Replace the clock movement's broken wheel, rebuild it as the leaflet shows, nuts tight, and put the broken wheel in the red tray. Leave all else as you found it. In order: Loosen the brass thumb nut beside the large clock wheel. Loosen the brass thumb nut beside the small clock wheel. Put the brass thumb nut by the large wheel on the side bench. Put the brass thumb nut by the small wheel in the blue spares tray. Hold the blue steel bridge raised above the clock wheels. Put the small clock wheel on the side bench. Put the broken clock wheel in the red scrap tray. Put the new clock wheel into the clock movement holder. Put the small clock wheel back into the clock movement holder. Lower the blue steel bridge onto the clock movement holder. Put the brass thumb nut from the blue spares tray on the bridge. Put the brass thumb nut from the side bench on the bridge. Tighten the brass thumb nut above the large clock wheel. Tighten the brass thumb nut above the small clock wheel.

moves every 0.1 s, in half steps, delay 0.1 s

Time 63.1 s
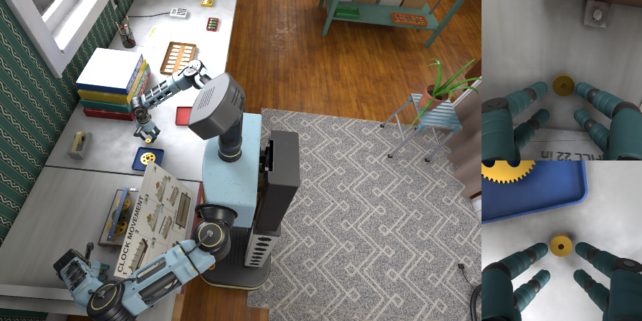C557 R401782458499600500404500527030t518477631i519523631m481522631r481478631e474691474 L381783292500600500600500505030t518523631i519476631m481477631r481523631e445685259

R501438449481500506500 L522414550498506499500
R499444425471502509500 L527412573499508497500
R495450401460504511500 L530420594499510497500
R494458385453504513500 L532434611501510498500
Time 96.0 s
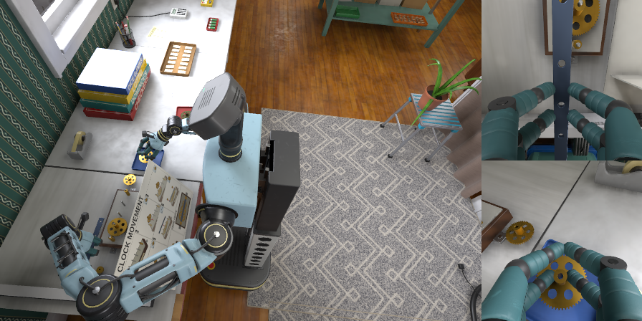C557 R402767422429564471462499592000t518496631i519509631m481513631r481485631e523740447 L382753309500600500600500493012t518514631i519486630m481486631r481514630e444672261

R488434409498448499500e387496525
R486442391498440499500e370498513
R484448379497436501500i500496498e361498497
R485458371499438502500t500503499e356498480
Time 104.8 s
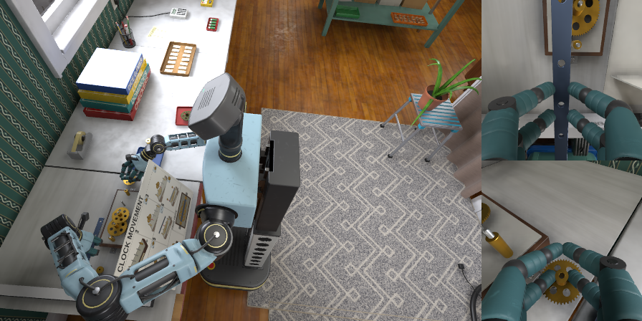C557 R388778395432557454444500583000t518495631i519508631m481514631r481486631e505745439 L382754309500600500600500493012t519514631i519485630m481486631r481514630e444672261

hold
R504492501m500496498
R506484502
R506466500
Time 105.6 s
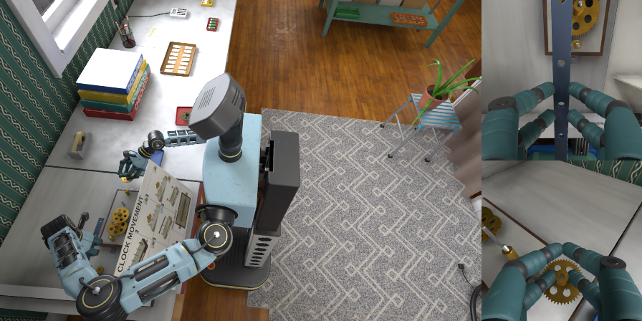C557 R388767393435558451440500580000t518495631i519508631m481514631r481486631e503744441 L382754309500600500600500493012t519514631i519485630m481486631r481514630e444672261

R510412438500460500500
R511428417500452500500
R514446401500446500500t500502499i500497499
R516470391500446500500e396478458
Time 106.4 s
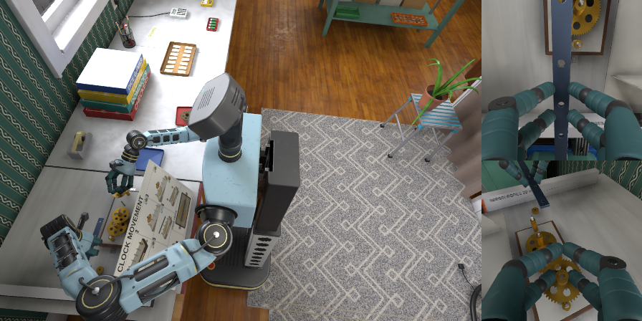C557 R391753364466558426409500542000t518495631i519508630m481514631r481486631e483739436 L382754309500600500600500493012t519514631i519485630m481486631r481514630e444672261

R508514477500488500500
R507510492
hold
Li501524488m501524488r501475486
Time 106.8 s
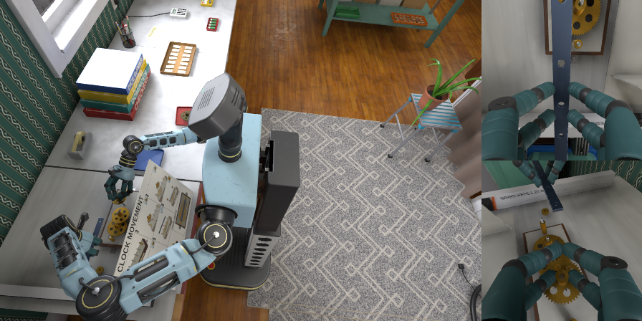C557 R392755360470558424407500537000t518495631i519508630m481514631r481486631e481739435 L382754309500600500600500493012t519514631i519485630m481486631r481514630e444672261

hold
hold
hold
R503502503
R503504503
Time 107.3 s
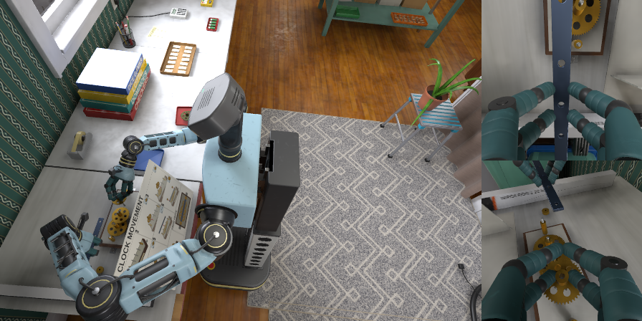C557 R392755360470558424407500537000t518495631i519508630m481514631r481486631e481739435 L382754309500600500600500493012t519514631i519485630m481486631r481514630e444672261

R504506501
R504512501
R504518501
R504524501i500496499
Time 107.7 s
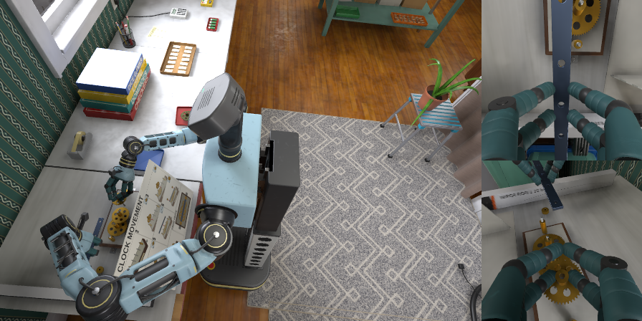C557 R392757360470558424407500537000t518495631i519508630m481514631r481486631e482739435 L382754309500600500600500493012t519514631i519485630m481486631r481514630e444672261

R504530501
R506536502
R505542504
R505544504e478498473
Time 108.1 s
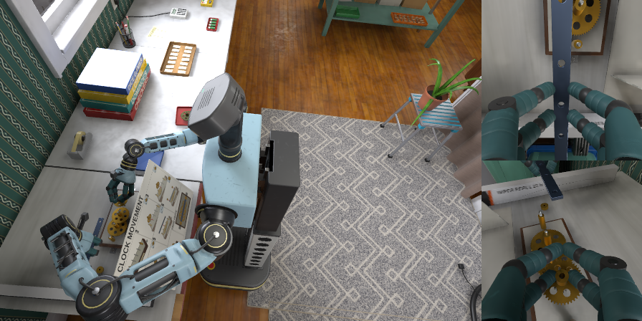C557 R392762360470558424407500537000t518495631i519508631m481514631r481486631e483740434 L382754309500600500600500493012t519514631i519485630m481486631r481514630e444672261

R505542504
R506538502
R506530502
R504520501
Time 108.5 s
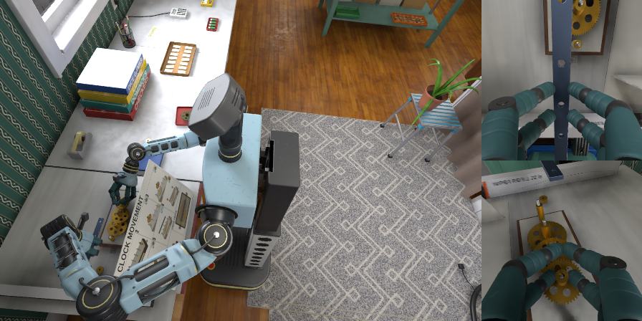C557 R392768360470558424407500537000t518495631i519508631m481514631r481486631e484741433 L382754309500600500600500493012t519514631i519485630m481486631r481514630e444672261

hold
hold
R505502504
hold
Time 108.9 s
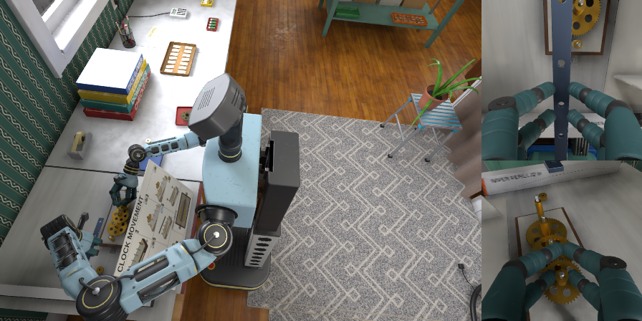C557 R392770360470558424407500537000t518495631i519508631m481514631r481486631e484741433 L382753309500600500600500493012t519514631i519485630m481486631r481514630e444672261

Lt499485494i501524488m501524488r501475486
Li501524488m501524488r501475486
Li501524488m501524488r501475486
Li501524488m501524488r501475486
R503502503 Li501524488m501524488r501475486
Li501524488m501524488r501475486
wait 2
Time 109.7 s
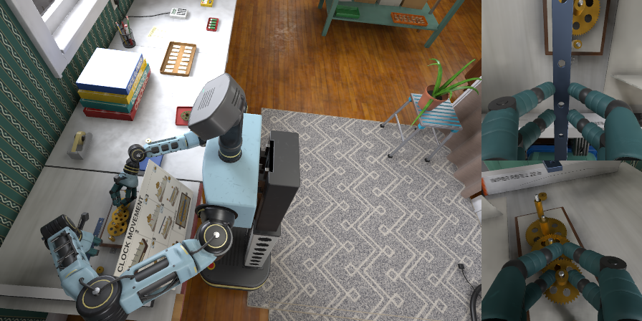C557 R392770361470558424407500537000t518495631i519508631m481514631r481486631e484741433 L382754309500600500600500493012t518514631i519486630m481486631r481514630e444672261

Rt500499500i500499499m500498499r500503499
R503500503t500487501i500510501m500507501r500494500 L509500503
R503500503500498500500t500475501i500523501m500517501r500484500 L512500509
R503498503t500474500i500525500m500519500r500481500 L513502517
R505490504 L517502536
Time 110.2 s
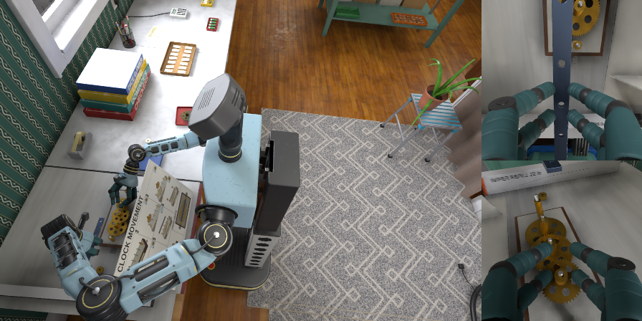C557 R391770361470558424407500536043t518470632i519528631m481529631r481471631e484741433 L383754311500600500600500493012t518514631i519486630m481486631r481514630e444672261

R507482509t500493499 L522506552
R509470522504500499500m500503500 L524508570
R512462538510500497500i500501500 L528510582e456520582
R515464565522500493500 L527510590e458516587
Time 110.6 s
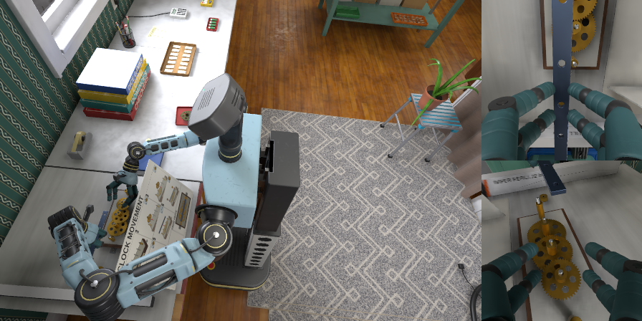C557 R392765363471559425407500536052t518466631i519534631m481534631r481466631e484740435 L385755320500600500600500493012t518514631i519486630m481486631r481514630e441672266

R518472592532500488500 L528510593
R519484617542500483500e453458541 L528510593
R520496635550498480500e449454541 L529510591
R519506643552498480500e452452540 L526512588
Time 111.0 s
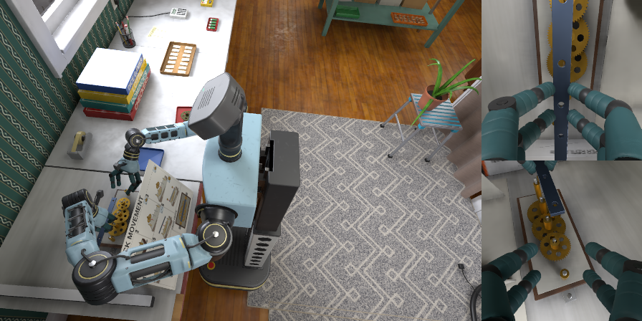C557 R395762380476575439407500536052t518466631i519534631m481534631r481466631e482735445 L388757335500600500600500493012t518514631i519486630m481486631r481514630e436672276

R519510647549498482500e454452539 L523514583
R517514647542498483500e462454535 L522520569
R517518648538498484500e468458531 L519526554499500502500
R516520646534498487500e472460526 L514530533
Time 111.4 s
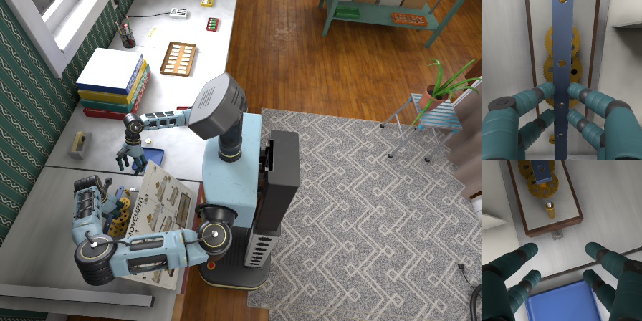C557 R397765404485590459406500534052t518466631i519534631m481534631r481466631e481729455 L391760348500600500600500493012t518514631i519486630m481486631r481514630e434674286

R516522646533498486500e473462522 L511534517
R516522644532498488500e472464518 L507528505
R516522644532500488500e471466515 L504520499
R518526638531500490500e469470508 L505512498
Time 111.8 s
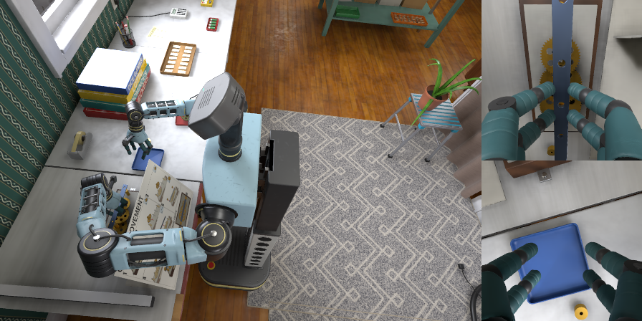C557 R399768428492597476406500533052t518466631i519534631m481534631r481466631e483723462 L392765350500600499600500493012t518514631i519486630m481486631r481514630e433677289

R517530631529500489500e468476501
R516540616527500491500
R514548598524500492500
R513554577521500495500
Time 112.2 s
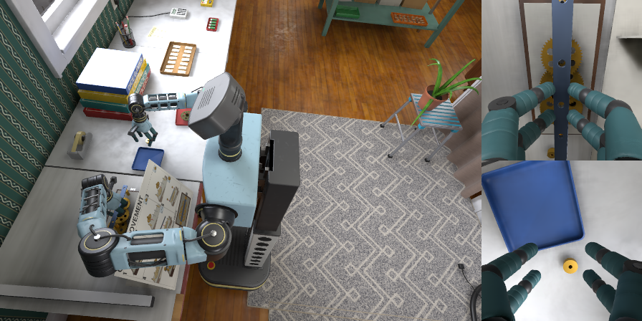C557 R401774448497600491405501533052t518466631i519534631m481534631r481466631e484719466 L391766350500600500600500493012t518514631i519486630m481486631r481514630e433677289

R511554557517500495500
R509544539511500498500
R508530524509500499500
R506516513
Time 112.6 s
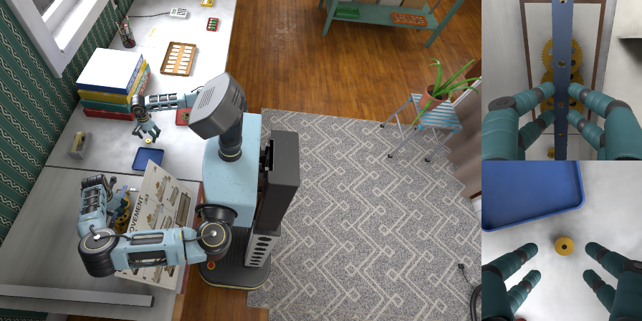C557 R402782457500600498405501532052t518466631i519534631m481534631r481466631e484719466 L391765350500600500600500493012t518514631i519486630m481486631r481514630e433677289

hold
hold
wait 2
L510502497
L510504497
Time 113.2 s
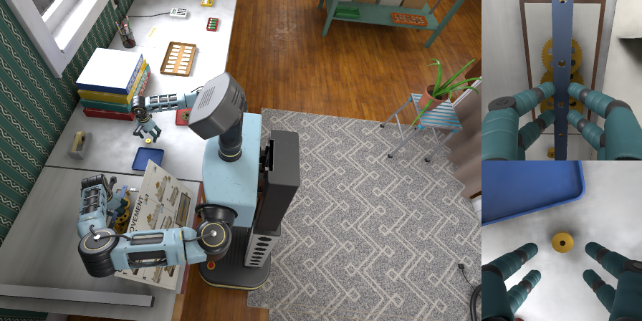C557 R402783458500600500405500532052t518466631i519534631m481534631r481466631e484719466 L391766350500600500600500493012t518514631i519486630m481486631r481514630e433677289

L510508495
L510510497
L510510497
L507510498
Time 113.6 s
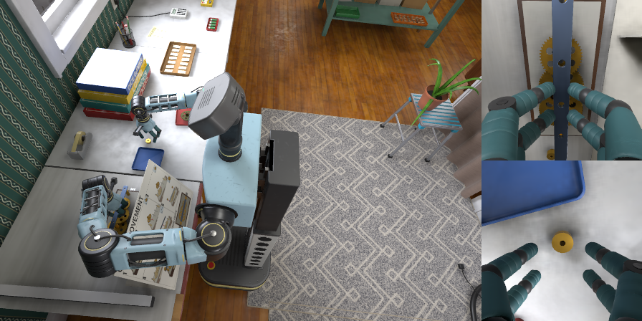C557 R402783458500600500405500532052t518466631i519534631m481534631r481466631e484719466 L392767350500600500600500493012t518514631i519486630m481486631r481514630e433678289

L508510496
L508512496
L510512497
L509512499
